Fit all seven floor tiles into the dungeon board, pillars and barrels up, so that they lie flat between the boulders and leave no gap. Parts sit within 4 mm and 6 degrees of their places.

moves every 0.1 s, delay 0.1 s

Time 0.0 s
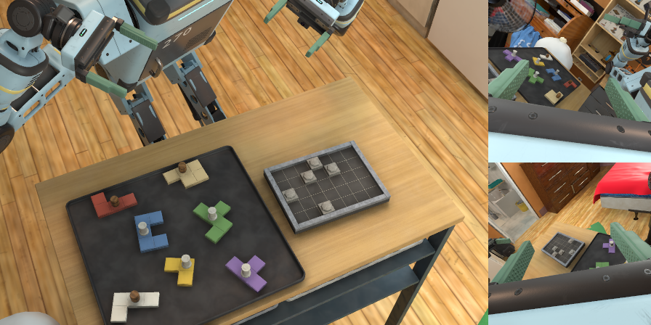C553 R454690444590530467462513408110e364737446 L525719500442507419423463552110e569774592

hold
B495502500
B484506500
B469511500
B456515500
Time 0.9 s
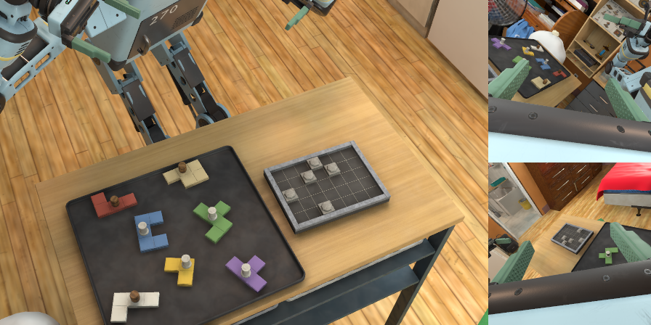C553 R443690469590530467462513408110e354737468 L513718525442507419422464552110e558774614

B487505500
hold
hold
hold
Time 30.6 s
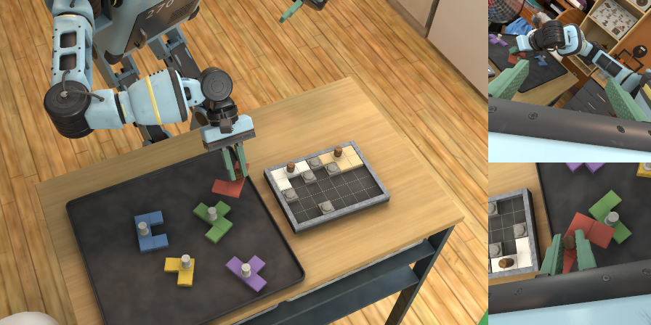C553 R501772443526580446410500457018e412732458 L511719530442507419423463552110e555775621

R555498507500481500500
R554498507500481500500
R554499508500481499500
R553499507500482499500
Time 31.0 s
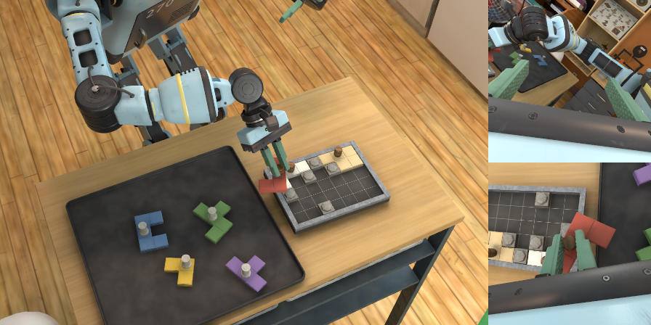C553 R526772447540580456426500433018e427731461 L511719530442507419423463552110e555774621

R550501506500483499500
R544504506500485499500
R531505504500489499500
R519505503500493500500
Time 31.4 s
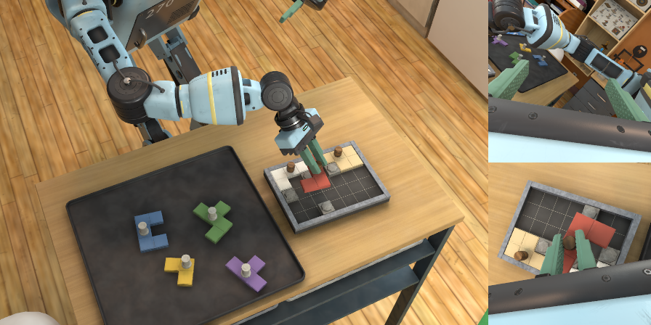C553 R547772450550580468445500416018e443731468 L511719530442507419423463552110e555774621

R508503501500496500500
hold
hold
hold
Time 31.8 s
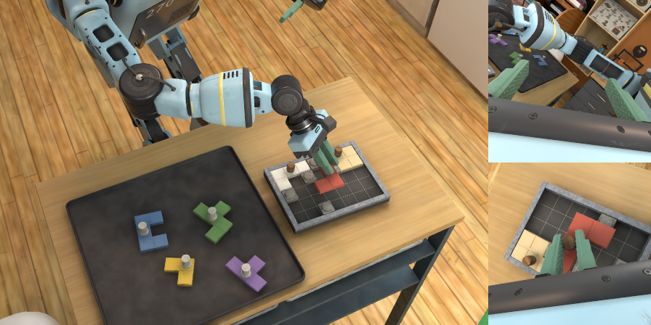C553 R553774451552580471452500413018e447732471 L511719530442507419423463552110e555774621

R500503500
R500507500
R499512500
R499515500
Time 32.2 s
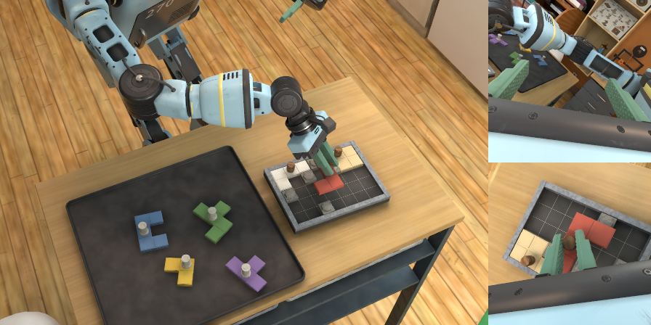C553 R553775451552580471451500413018e447733471 L511719530442507419423463552110e555774621

R500515500500501500500
R500513500
R500509500
R500505500
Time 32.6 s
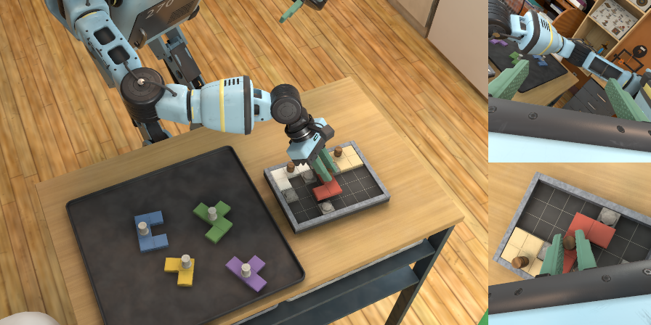C553 R552781451552580471451500413018e447736472 L511719530442507419423463552110e555774621

R500502500
hold
hold
hold
R500500500
